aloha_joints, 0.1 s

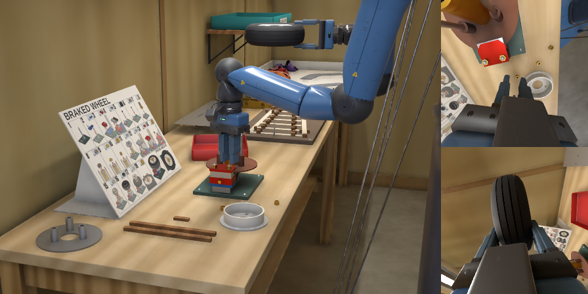R joints 84 -8 124 89 -87 26, 334 -493 402, 100 5 0, 0 0 -100, 68. L joints -18 6 99 0 -105 -101, 454 92 128, 0 0 -100, -87 49 0, 22. Torso joints 818. Camera 179 1456 556, 21 -94 -28, -98 -21 -1
[-0.316, 0.110, 1.723, 0.000, -1.830, -1.766, 0.23, 1.465, -0.136, 2.160, 1.545, -1.523, 0.451, 0.72, 0.818]

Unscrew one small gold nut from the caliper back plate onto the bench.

[-0.351, 0.132, 1.698, 0.000, -1.827, -2.124, 0.23, 1.466, -0.142, 2.153, 1.571, -1.513, 0.436, 0.61, 0.818]
